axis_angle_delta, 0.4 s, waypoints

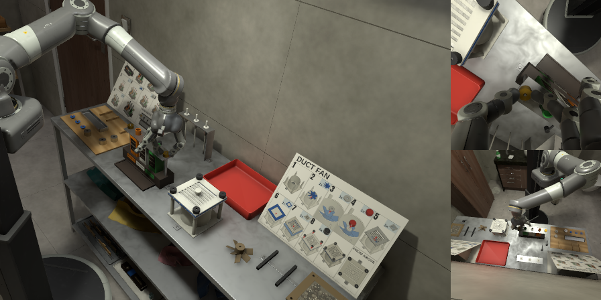R 303 -458 171, 0 0 -100, 5 100 0, 18, tips 0 -23 175, 30 103 173, 0 19 177, -30 94 176. Base. Camera -779 -708 978, 82 2 -57, 11 -99 13

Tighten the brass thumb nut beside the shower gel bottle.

position: 0.0 0.0 0.4; rotation: 0.00 0.00 1.00 27.7; gripper: 2.6; thumb: 0.0 -0.4 0.0; index: 0.0 0.1 0.0; middle: 0.0 0.5 -0.1; ring: 0.0 0.0 0.0
base: 0.0 0.0 0.0
